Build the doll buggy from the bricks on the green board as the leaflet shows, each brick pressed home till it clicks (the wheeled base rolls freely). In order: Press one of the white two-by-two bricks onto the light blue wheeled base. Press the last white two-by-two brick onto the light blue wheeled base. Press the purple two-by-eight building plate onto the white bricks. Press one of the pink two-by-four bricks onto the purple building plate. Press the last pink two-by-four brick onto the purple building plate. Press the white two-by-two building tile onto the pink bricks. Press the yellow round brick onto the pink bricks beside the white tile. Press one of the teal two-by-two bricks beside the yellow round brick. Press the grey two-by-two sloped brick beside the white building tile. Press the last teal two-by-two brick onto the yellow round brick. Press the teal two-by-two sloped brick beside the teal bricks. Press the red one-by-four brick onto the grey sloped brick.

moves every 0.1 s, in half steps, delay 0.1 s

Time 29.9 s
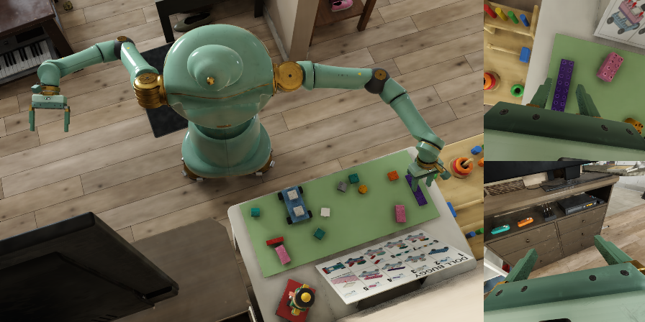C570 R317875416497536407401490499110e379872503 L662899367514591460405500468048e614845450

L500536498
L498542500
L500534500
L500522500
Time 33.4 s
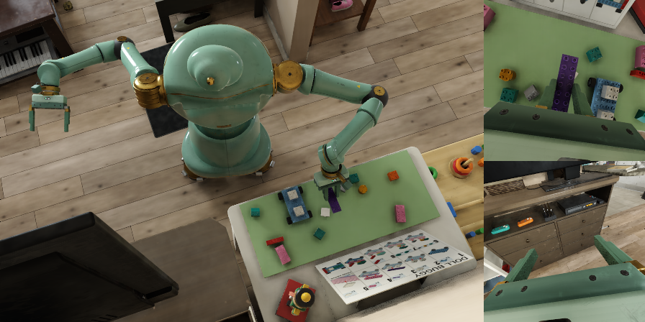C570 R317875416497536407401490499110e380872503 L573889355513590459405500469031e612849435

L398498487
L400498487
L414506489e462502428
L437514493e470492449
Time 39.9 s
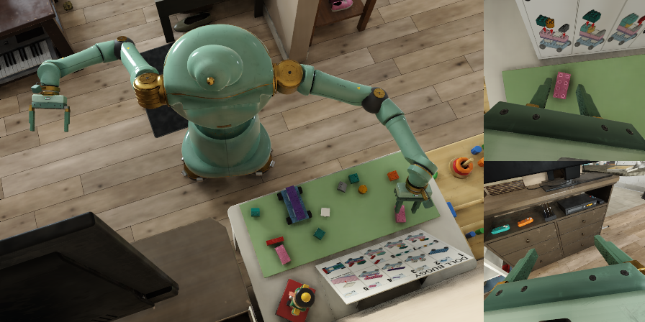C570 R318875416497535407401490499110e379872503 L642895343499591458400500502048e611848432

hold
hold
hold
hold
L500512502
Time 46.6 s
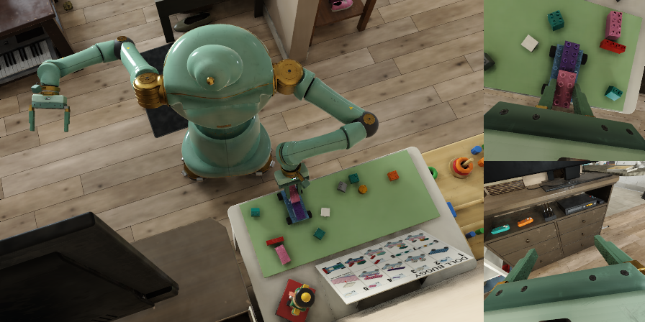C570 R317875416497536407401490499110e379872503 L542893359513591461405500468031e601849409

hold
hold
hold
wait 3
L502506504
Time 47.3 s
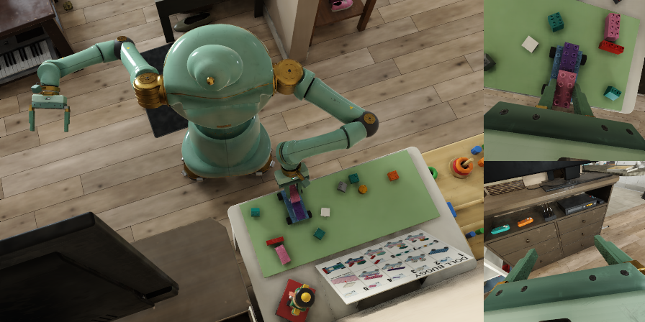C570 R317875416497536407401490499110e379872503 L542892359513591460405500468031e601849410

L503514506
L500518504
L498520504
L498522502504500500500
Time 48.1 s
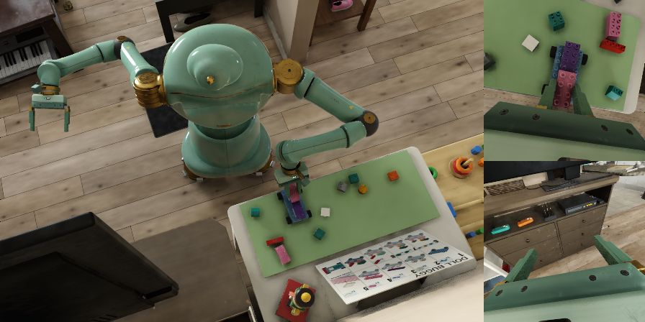C570 R317875416497535407401490499110e380872503 L542893360513590459405500468031e601849410

hold
L498502502502500500500
hold
L500502500
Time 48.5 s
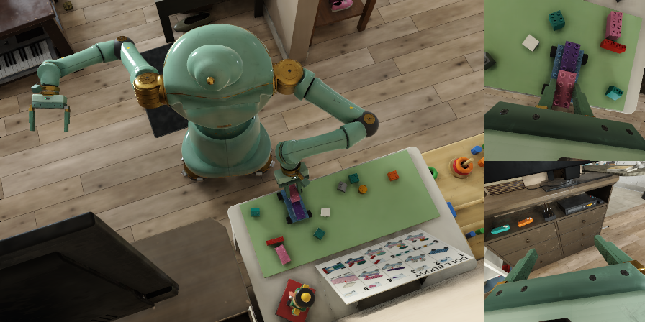C570 R317875416497535407401490499110e379872503 L542893360514591460405500468031e601849410

hold
hold
L500496500
L500492502
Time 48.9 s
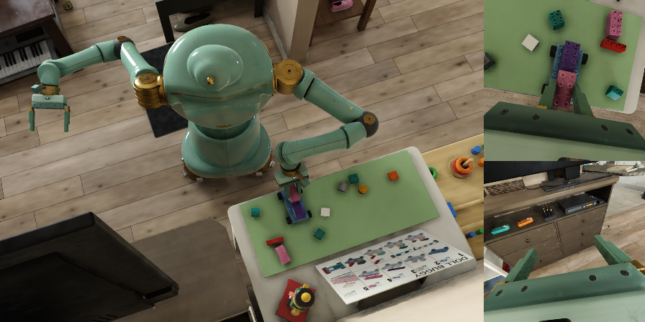C570 R317875416497536407401490499110e379872503 L542893360513591460405500469031e601849410

hold
hold
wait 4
L500506496
L499512494
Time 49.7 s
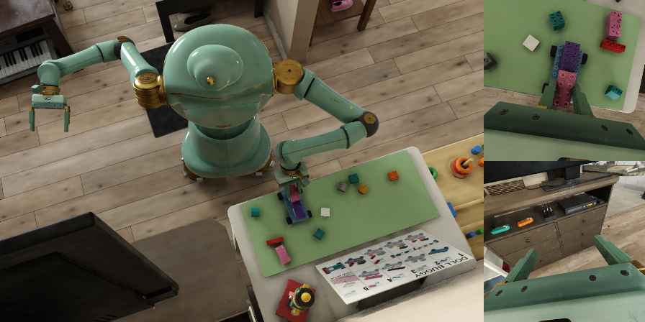C570 R317875416497536407401490499110e379872503 L542892360514591461405500468031e601849410

L500516498
L500518502
L500520502
L500518500502500502500
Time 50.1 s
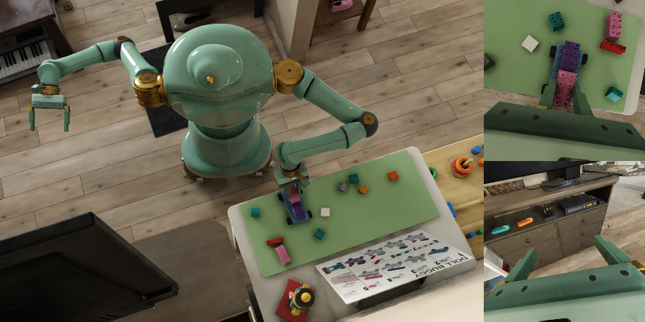C570 R317875416497535407401490499110e379872503 L542893359514590459405500468031e601849410

L500506500
L500496502
L500494500
L500494500500500500500
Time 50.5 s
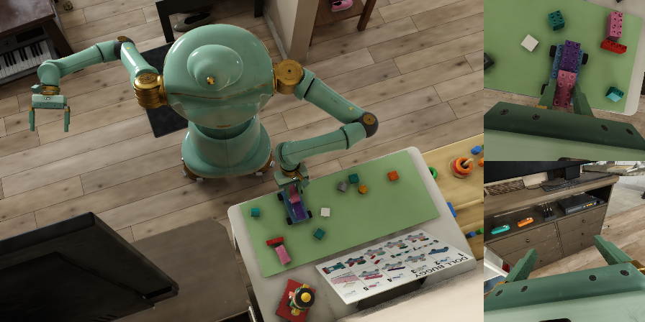C570 R317875416497536407401490499110e379872503 L542894359514591460405500468031e601850410

hold
hold
L500498500
hold
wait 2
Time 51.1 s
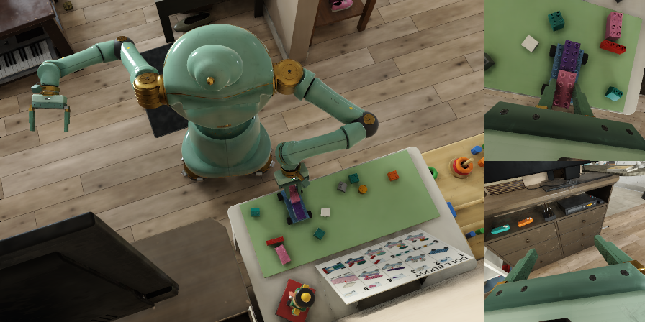C570 R317875416497536407401490499110e379872503 L542893359514591460405500468031e601849409

hold
L500514502
L500528502
L500524502
L502522500504500502500
L502512500504500502500
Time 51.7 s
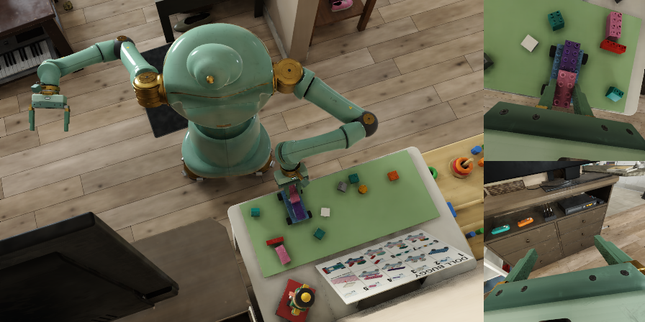C570 R317875416497535406401490499110e379872503 L542894359514590459405500468031e601850410

L500502502504500502512
L500500502
hold
hold
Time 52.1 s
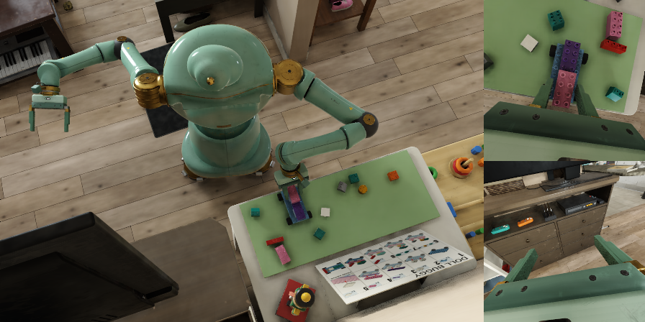C570 R317875416497536407401490499110e380872503 L542894359513591460405500468043e601850410

hold
hold
L499470494
L496446482500498500500
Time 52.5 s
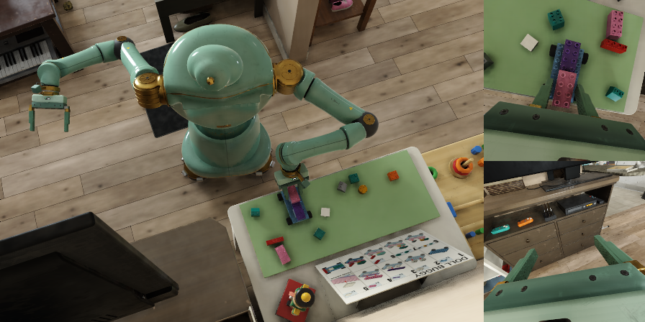C570 R317875416497536407401490499110e379872503 L542893359513591460405500468043e601850410

L488452449500496498500
L482474413500494498500e462474448
L480492396500492500500e454476445
L480500394498492500505e448482446
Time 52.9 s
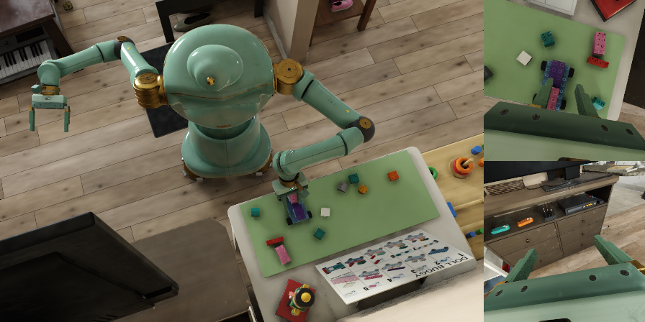C570 R317875416497536407401490499110e380872503 L539885345515591461406500465043e596844402

L480504396498492500500e444482448
L480506394498492500500e436486449
L480512394496492498500e430498450
L478518398496492498500e428508454
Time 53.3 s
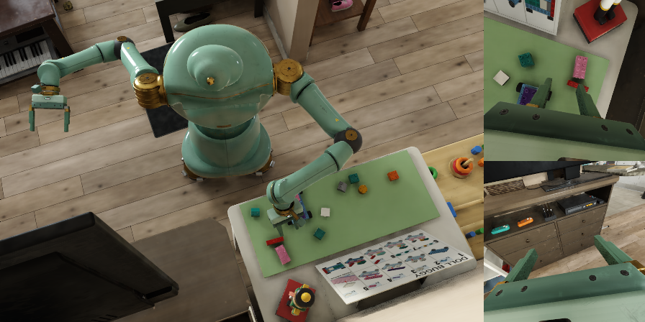C570 R317875416497536407401490499110e380872503 L535886322517591462409500459048e583840390

L483532417498494500500e437510463
L489542439498496500500e451514475
L494542468
L499538490
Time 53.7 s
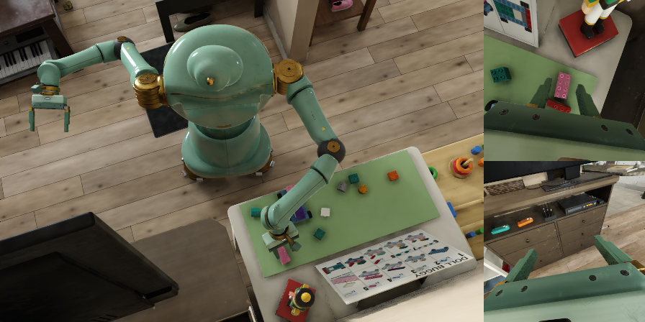C570 R317875416497536407401490499110e380872503 L532893306519591463411501455048e569842382

L500522498
hold
hold
L500500502
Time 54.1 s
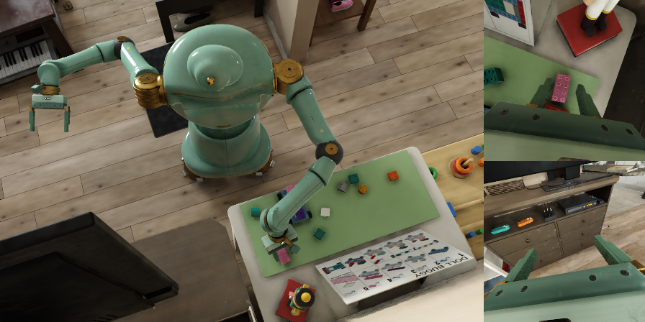C570 R317875416497536407401490499110e379872503 L532897305519591462411500455048e568845381

hold
hold
hold
L500510504
L503526506
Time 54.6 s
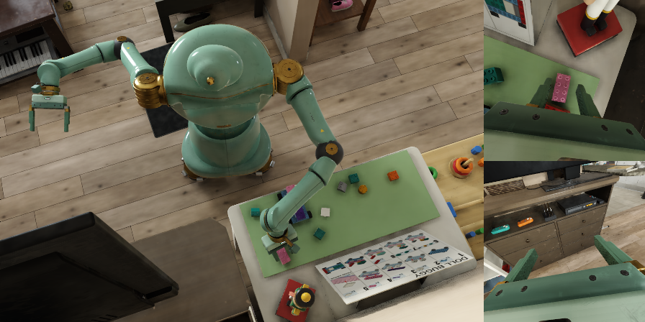C570 R317875416497536407401490499110e379872503 L532898305519590462411500455048e568845382

L503540506
L500546504
L500536502
L500522502
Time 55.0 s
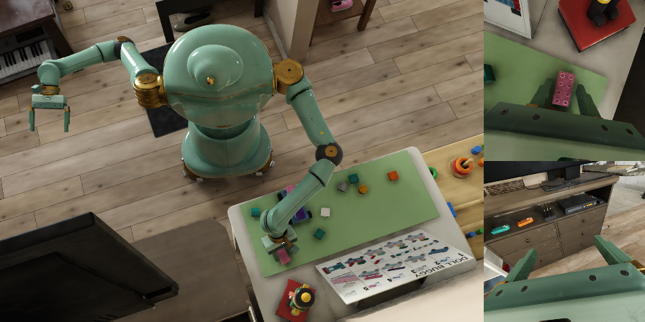C570 R317875416497536407401490499110e379872503 L532906306519591462411500455048e569849382

L500510500
hold
hold
L500498502498500500460
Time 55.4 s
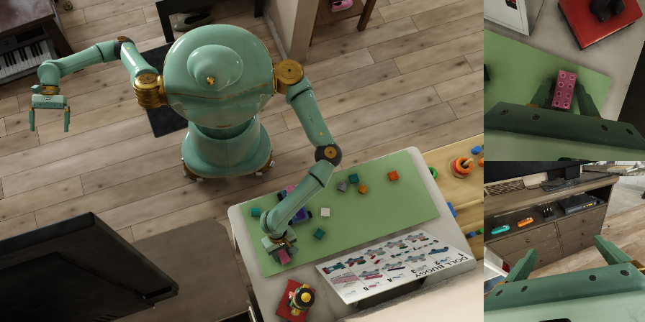C570 R317875416497536407401490499110e379872503 L532909306519590462411500455048e568851382

L500500502498500500460
L500500502500502500460
L500500500502502500490
L500500500500500500490
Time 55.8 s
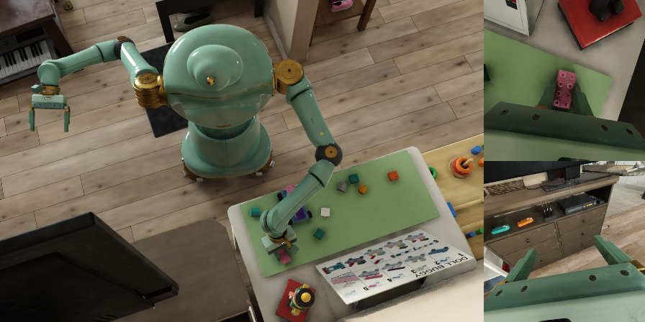C570 R317875416497536407401490499110e379872503 L532908306519590461410500456031e569851382

L500500500500498500490
L500500502500500500500
hold
hold
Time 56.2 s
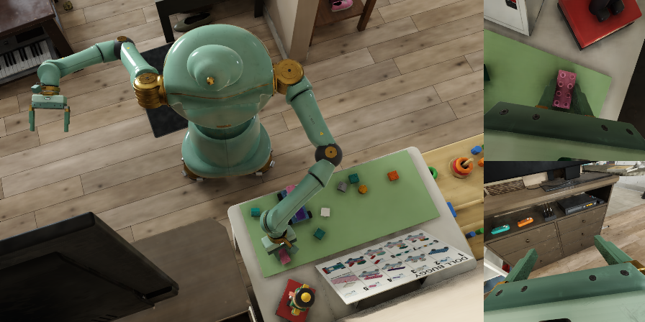C570 R317875416497536407401490499110e379872503 L532909306519590461410500455031e569851382

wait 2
L500472500
L503444506
L511424525500502500500
L521424546500504500500
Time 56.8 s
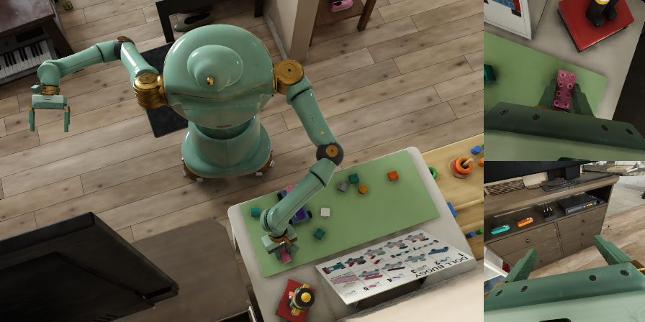C570 R317875416497536407401490499110e380872503 L532903307519590461410500456031e570848382

L530438567502506500500
L535454583502508500500
L538464590502510500500
L539470594502510500500
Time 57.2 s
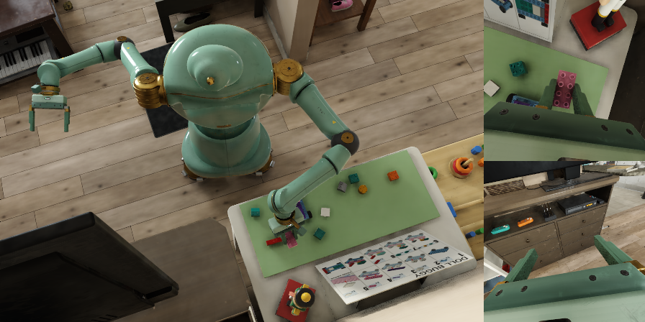C570 R317875416497535407401490499110e379872503 L538889320517590460408500460031e583840390

L539480592502508500500
L536490585502508502500
L524510554502506502500
L511530527
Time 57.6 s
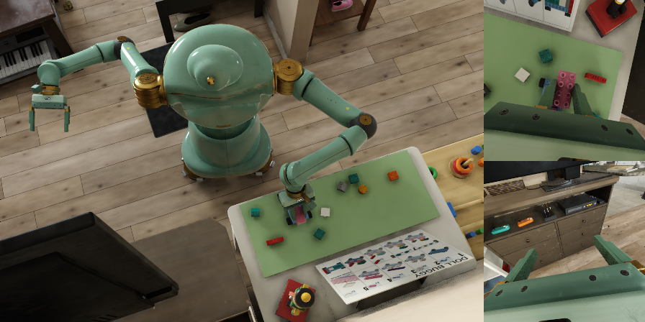C570 R317875416497535407401490499110e379872503 L546885339514590459406500466031e597838404

L501538510
L499532506
L500518504
L500504502
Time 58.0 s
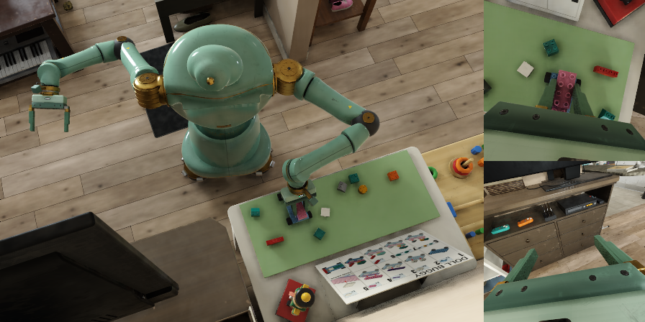C570 R317875416497536407401490499110e379872503 L547892343514590460405500467031e599841407

hold
hold
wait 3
L498504504
L497512506500502500500
